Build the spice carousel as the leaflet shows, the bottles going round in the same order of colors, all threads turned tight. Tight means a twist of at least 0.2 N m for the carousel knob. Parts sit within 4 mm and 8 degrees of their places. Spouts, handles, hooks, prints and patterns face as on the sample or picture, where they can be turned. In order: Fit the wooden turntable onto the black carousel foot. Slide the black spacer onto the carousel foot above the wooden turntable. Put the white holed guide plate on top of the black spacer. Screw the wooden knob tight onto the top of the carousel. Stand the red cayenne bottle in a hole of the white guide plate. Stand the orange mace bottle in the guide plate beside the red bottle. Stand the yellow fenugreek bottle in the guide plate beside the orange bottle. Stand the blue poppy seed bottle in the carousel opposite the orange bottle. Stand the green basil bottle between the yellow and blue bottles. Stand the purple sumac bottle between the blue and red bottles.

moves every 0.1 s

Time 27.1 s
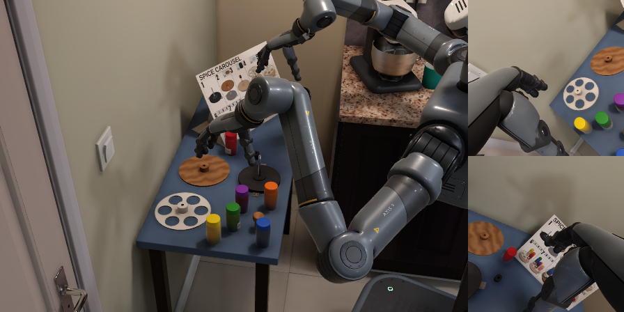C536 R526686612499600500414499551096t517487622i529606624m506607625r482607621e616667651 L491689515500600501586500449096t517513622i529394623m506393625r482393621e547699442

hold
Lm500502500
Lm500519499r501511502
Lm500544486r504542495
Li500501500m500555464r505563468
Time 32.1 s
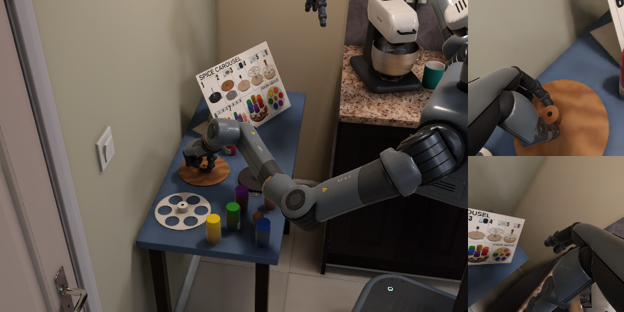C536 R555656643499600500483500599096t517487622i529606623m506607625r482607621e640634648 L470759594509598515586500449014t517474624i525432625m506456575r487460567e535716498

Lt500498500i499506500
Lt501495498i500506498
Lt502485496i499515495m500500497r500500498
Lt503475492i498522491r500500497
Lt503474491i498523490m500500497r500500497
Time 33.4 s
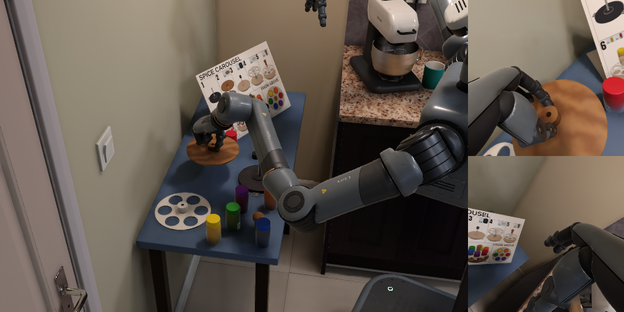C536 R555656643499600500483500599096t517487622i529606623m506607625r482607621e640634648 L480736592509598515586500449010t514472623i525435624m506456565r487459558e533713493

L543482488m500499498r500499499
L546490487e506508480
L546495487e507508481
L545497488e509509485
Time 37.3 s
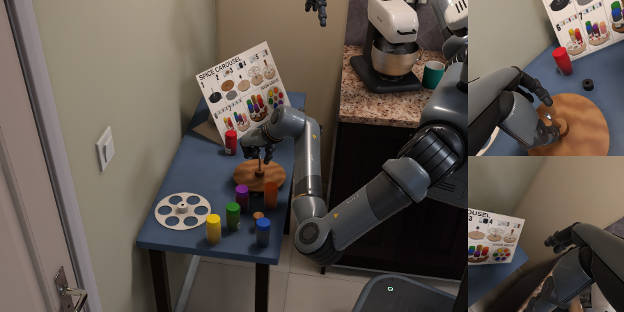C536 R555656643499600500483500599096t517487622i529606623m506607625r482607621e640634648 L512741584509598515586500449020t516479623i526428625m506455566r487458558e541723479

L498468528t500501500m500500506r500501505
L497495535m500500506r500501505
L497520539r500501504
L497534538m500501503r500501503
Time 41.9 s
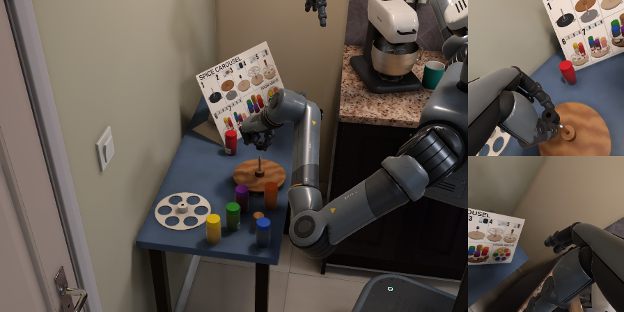C536 R555656643499600500483500599096t517487622i529606623m506607625r482607621e640634648 L512731583510598515586499448009t515472623i525439625m506455564r487458557e539720480

hold
L501500500
L501501500
L500505501
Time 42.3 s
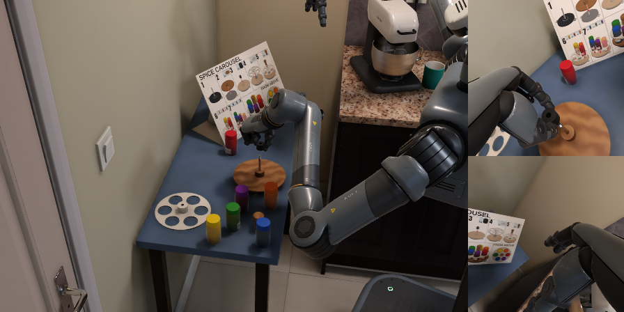C536 R555656643499600500483500599096t517487622i529606623m506607625r482607621e640634648 L512731583510598515586499449009t515472623i525439625m506455564r487458557e539720480

L499510501
L500514501
L500515501
L500512500
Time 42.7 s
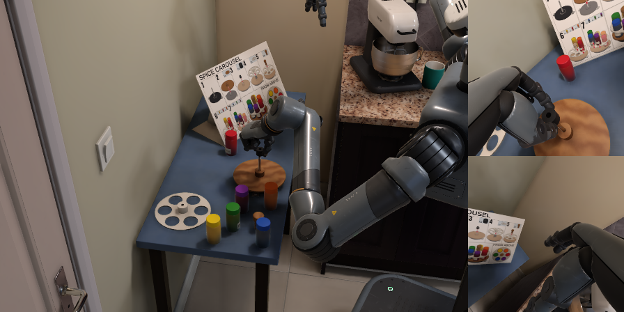C536 R555656643499600500483500599096t517487622i529606623m506607625r482607621e640634648 L512736583510598515586499449009t515472623i525439625m506455564r487458557e540722479

L500508500
L500504500
L500501500t505484496r500499500
hold
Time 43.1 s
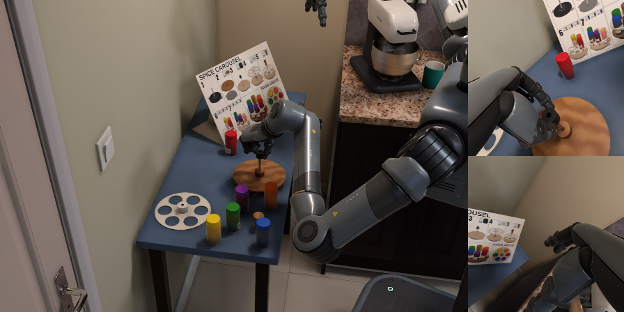C536 R555656643499600500483500599096t517487622i529606623m506607625r482607621e640634648 L512739583510598515586499449009t516473623i525439625m506455564r486457557e541722479

hold
L500508500
L500517500
L500523500
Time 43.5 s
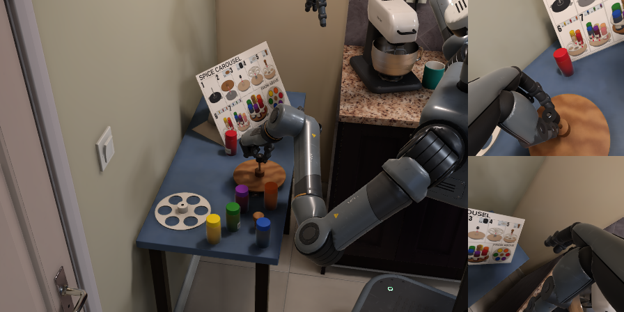C536 R555656643499600500483500599096t517487622i529606623m506607625r482607621e640634648 L512743583510598515586499449009t517473623i525439625m506455564r486457557e542723478

L500524500
L501521500
L501514500501500501500
L500507500
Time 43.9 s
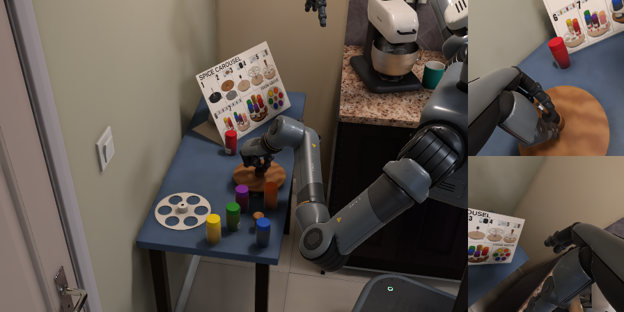C536 R555656643499600500483500599096t517487622i529606623m506607625r482607621e640634648 L512751583509598516586500449009t517473623i525439625m506455564r486457557e545726476

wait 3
Lt501492498i499508497
L500499500t500499500i500501500
Lt500501500i500499500
L500497500t500502500i500499500
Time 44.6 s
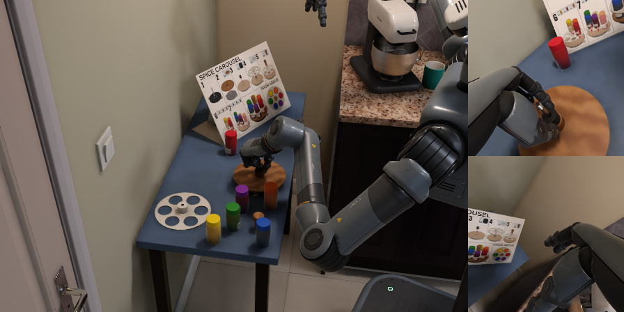C536 R555656643499600500483500599096t517487622i529606623m506607625r482607621e640634648 L512751583509598516586500449011t516474624i525438625m506455564r486457557e545726476

L500488499t500502500i500498500
L498477498499501500500t500502500i500498500e491490502
L492464495t501504500i501493500m500501504r500501504e486484502
L485456491499502500500t501502500i501494500m500501507r500501505
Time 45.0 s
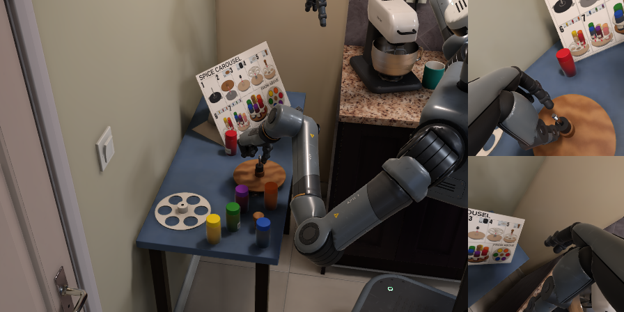C536 R555656643499600500483500599096t517487622i529606623m506607625r482607621e640634648 L510739582509598515585500448017t517478623i525433625m506456566r487458559e542722477

L474464483498503501500t501500500m500501507r500501505
L464477477497505502500t500499500i500499500m500500506r500501505
L458493473496505502500m500500504r500501504
L456506472496505502500r500501504
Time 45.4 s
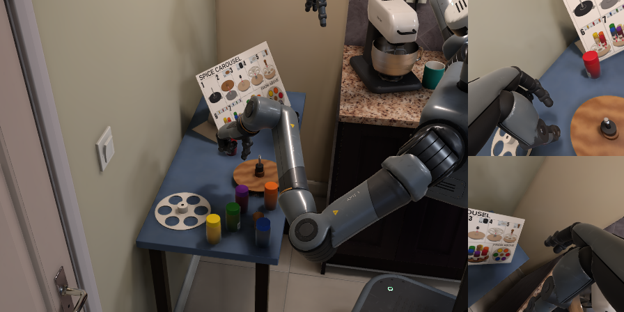C536 R555656643499600500483500599096t517487622i529606623m506607625r482607621e640634648 L493732572507599510582500442017t517477623i526430625m506457574r487459565e537715473

L457515472497505502500m500500502
L458519472497505502500
L458521472497505503500
L458522473497505503500
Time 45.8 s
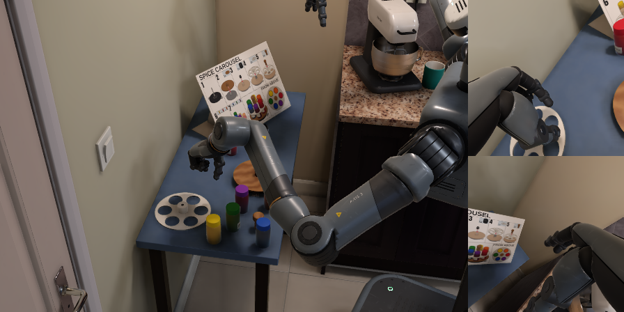C536 R555656643499600500483500599096t517487622i529606623m506607625r482607621e640634648 L477739561505600505577500437017t517477623i526430625m506457575r487460567e537712467

L459521473497505503500
L461519474497504503500
L468516479498503502500
L477512485499503502500
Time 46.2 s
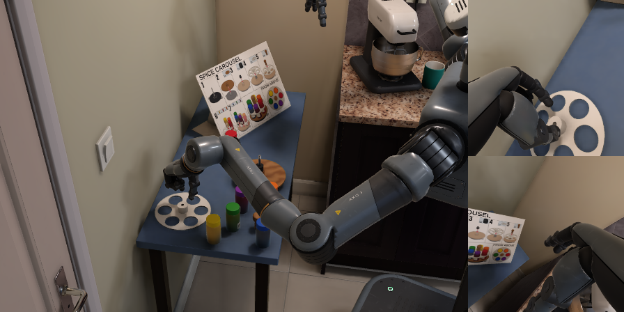C536 R555656643499600500483500599096t517487622i529606623m506607625r482607621e640634648 L459748549501600501573500432017t517477623i526430625m506457575r487460567e536710467

L488506492
hold
hold
hold
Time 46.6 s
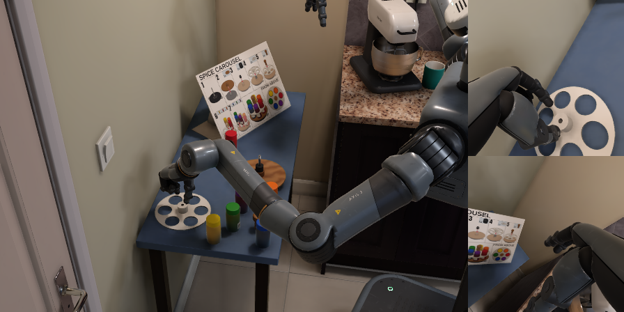C536 R555656643499600500483500599096t517487622i529606623m506607625r482607621e640634648 L457749548500600501572500431017t517477623i526430625m506457575r487460567e536710467

L500506500t500502500i500498500
L500513500t500505500i501495500
L500518500
L500519500
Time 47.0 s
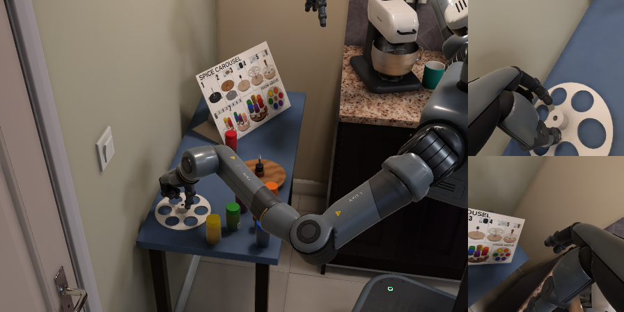C536 R555656643499600500483500599096t517487622i529606623m506607625r482607621e640634648 L457755548500600501572500431024t517481623i526426625m506457575r487460567e537711468

L501516500
L501511500
L500506500
hold
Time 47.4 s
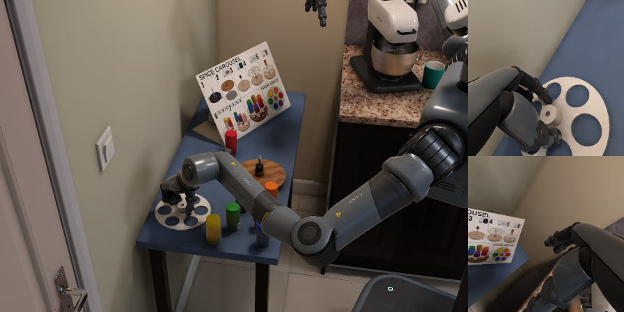C536 R555656643499600500483500599096t517487622i529606623m506607625r482607621e640634648 L457759548500600501572500431024t517482623i526425625m506457575r487460567e538713468

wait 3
Lt500497500i500504500
Lt500494500i500506500
Li500506500
Lt500496500i500507500
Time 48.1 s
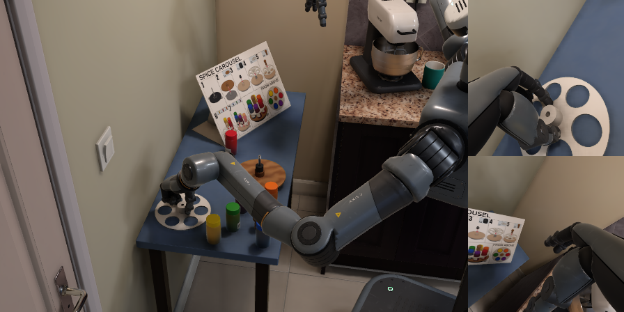C536 R555656643499600500483500599096t517487622i529606623m506607625r482607621e640634648 L457759548500600501572500431017t517477623i526431625m506457575r487460567e538713468

Lt500496500i500507500
Li500507499
Lt500496499
Lt501486497i499515495m500500497r500500498
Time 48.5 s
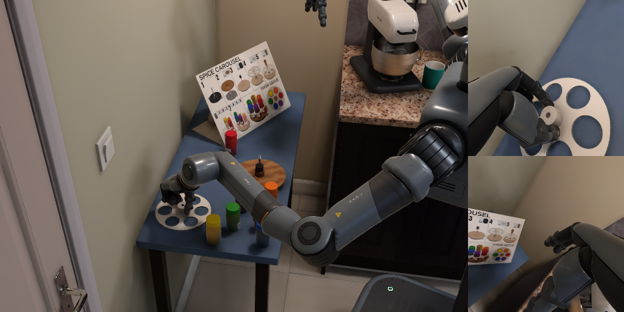C536 R555656643499600500483500599096t517487622i529606623m506607625r482607621e640634648 L457759548500600501572500431014t517476624i525435625m506457575r487460567e538713468

Lt502476493i498523491r500500497
Lt503474491i498525489m500500497r500500497
L500498500t505473491i498526489m500500497r500500497
L501488501m500500497r500500497e496493497
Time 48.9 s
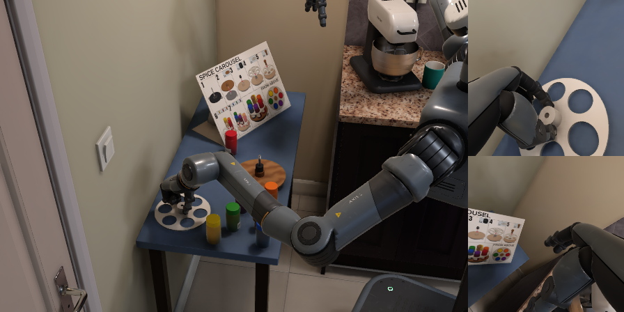C536 R555656643499600500483500599096t517487622i529606623m506607625r482607621e640634648 L457759548500600501572500431010t513474623i525437625m506457572r487459564e538713468

L503476502499501500500t508474492m500500497r500500497
L510465506499503500500m500500497r500500497
L519458512500506500500
L528460519500509500500m500500497r500499497
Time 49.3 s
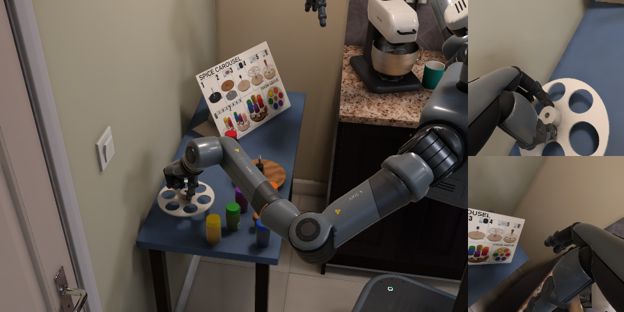C536 R555656643500600500483500599096t517487622i529606623m506607625r482607621e640634648 L460748550500600500570500429010t514474623i525437625m506456568r487459560e536709466

L534468523500512499500
L539477526500514499500
L541483528500514500500m500499498r500499499
L543489529500515500500
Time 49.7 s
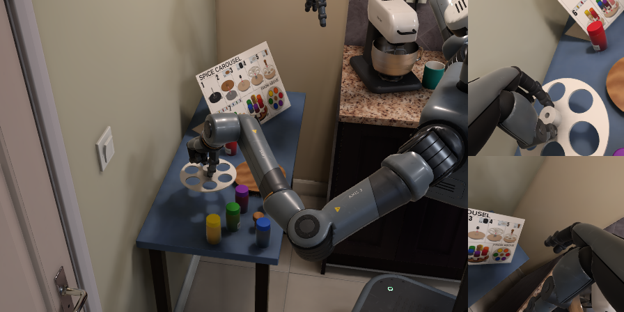C536 R555656643499600500483500599096t517487622i529606623m506607625r482607621e640634648 L475735560500600500556500417010t514474623i525437625m506456565r487458557e535707466

L544492529500515499500
L544494529501515499500t509474492
L543494528501515499500
L543495528500515499500
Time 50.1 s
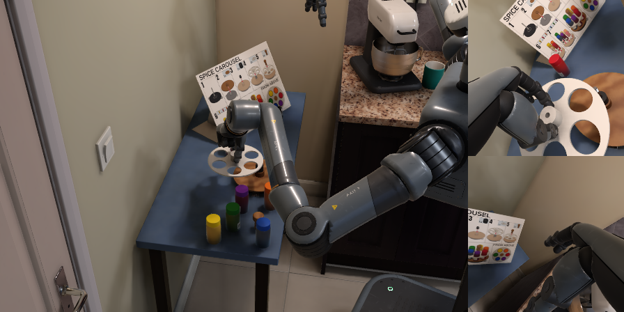C536 R555656643499600500483500599096t517487622i529606623m506607625r482607621e640634648 L497731574501600501533501406011t516474623i525437625m506455564r486458557e534708471

L540496527500514500500
L532499522500511500500
L523501515500507500500
L512502507500504499500
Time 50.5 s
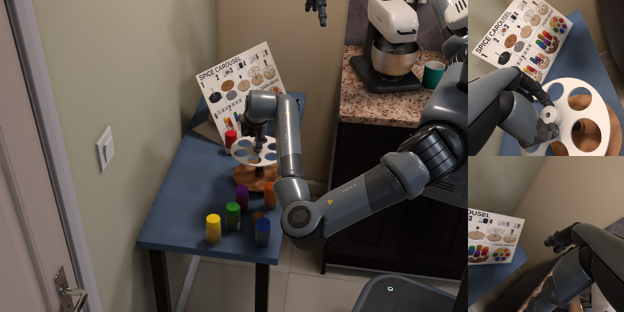C536 R555656643499600500483500599096t517487622i529606623m506607625r482607621e640634648 L511731583501600500517500402012t516474623i525437625m506455564r486458557e533710477

hold
hold
hold
L500503501501498500500
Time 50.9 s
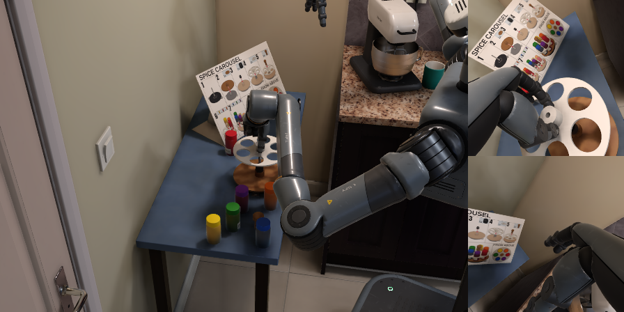C536 R555656643499600500483500599096t517487622i529606623m506607625r482607621e640634648 L512731584502600501516500401012t516474623i525437625m506455564r486458557e533710477

L500507501501497501500
L500510500
L500511500
L500509500
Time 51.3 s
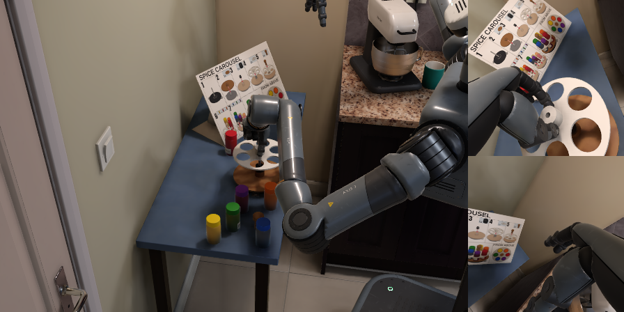C536 R555656643499600500483500599096t517487622i529606623m506607625r482607621e640634648 L512735584501600501519501402012t516474623i525437625m506455564r486458557e534712476

L500506500
hold
hold
hold
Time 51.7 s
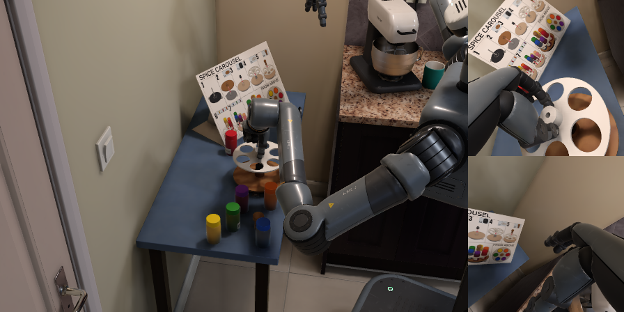C536 R555656643499600500483500599096t517487622i529606623m506607625r482607621e640634648 L512737584501600501519501402012t516474623i525437625m506455564r486458557e534712476

L500505500
L500511500
L500515500
L500515500
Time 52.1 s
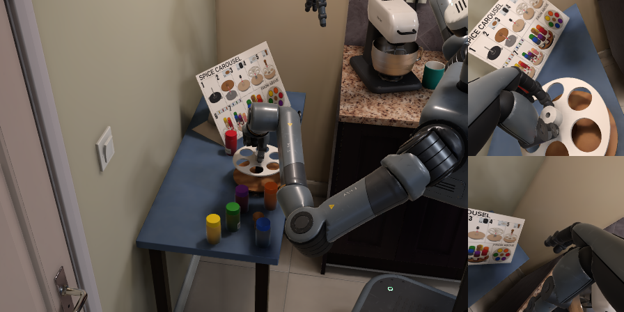C536 R555656643499600500483500599096t517487622i529606623m506607625r482607621e640634648 L512741584501600501519501402012t516474623i525437625m506455564r486458557e535714476

L501512500
L501508500
L500504500
hold
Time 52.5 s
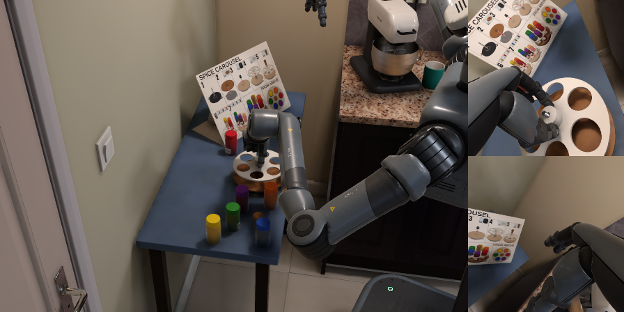C536 R555656643499600500483500599096t517487622i529606623m506607625r482607621e640634648 L512745584501600501519501402012t517474623i525437625m506455564r486458557e536715475

hold
Lt503486497i499514496
Lt501500500i500501500
Lt500501500i500499500
Lt500501500i500499500
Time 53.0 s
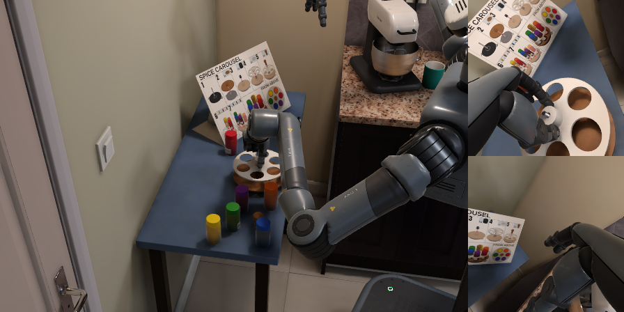C536 R555656643499600500483500599096t517487622i529606623m506607625r482607621e640634648 L512745584501600501519501402015t516477624i525434626m506455564r486458557e536715475

Lt500501500i500498500
Lt500502500i500498500
Lt501506499i501492499m500501504r500501504
Lt501505500i501494500m500500506r500501505
Lt500501500i500496500m500500506r500501505
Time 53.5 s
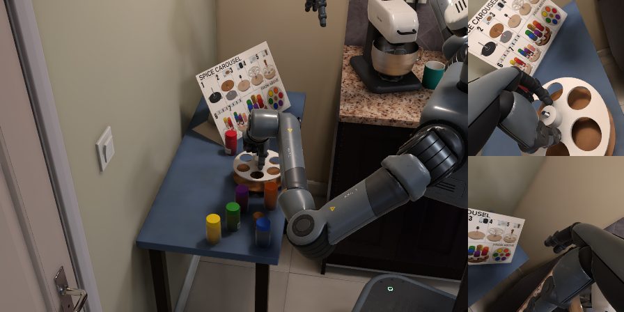C536 R555656643499600500483500599096t517487622i529606623m506607625r482607621e640634648 L512745584501600501519501402023t517482623i526428625m506456568r487459561e536715475

Lm500500506r500501505
L500494499t500498500m500500505r500501505
L500483498500501500500
L500472492500503500500m500500502
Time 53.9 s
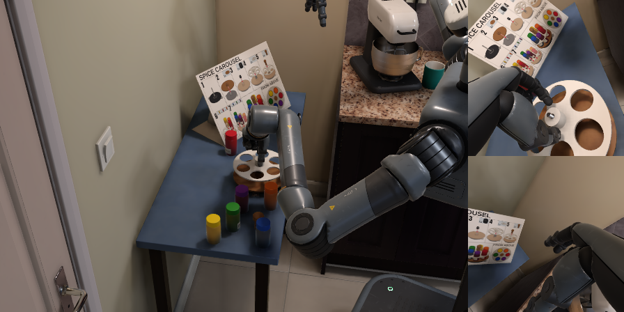C536 R555656643499600500483500599096t517487622i529606623m506607625r482607621e640634648 L512740583501600502518501402021t517480623i526427625m506456574r487460566e536714475

L500465481500507500500
L499469469500511500500
L498482459499515500500
L498497453499518500500
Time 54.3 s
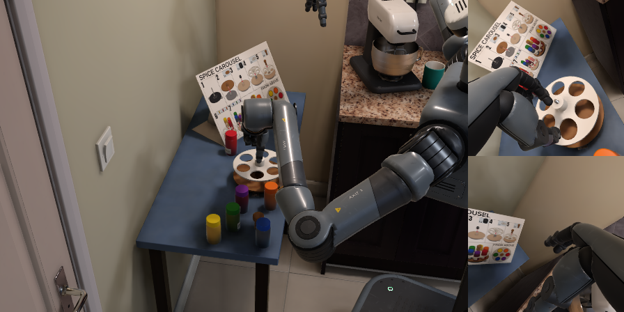C536 R555656643499600500483500599096t517487622i529606623m506607625r482607621e640634648 L511730569500600501500501400021t517480623i526427625m506456575r487460566e535707466

L498507452500518499500
L499513452500518499500
L499516452499518499500
L498518453499517500500
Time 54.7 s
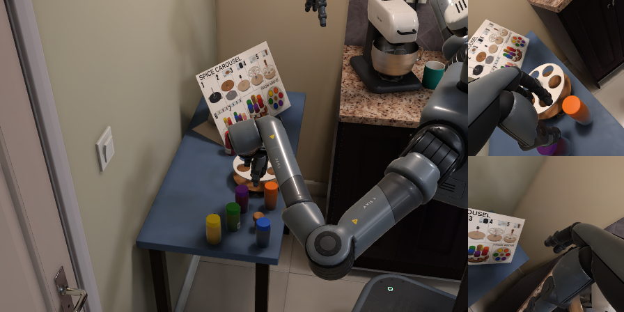C536 R555656643499600500483500599096t517487622i529606623m506607625r482607621e640634648 L510735549500600502474502403021t517480623i526427625m506456575r487460566e542705451

L498518455499517500500
L499517460499515499500
L499516470499511499500
L499512481499507500500
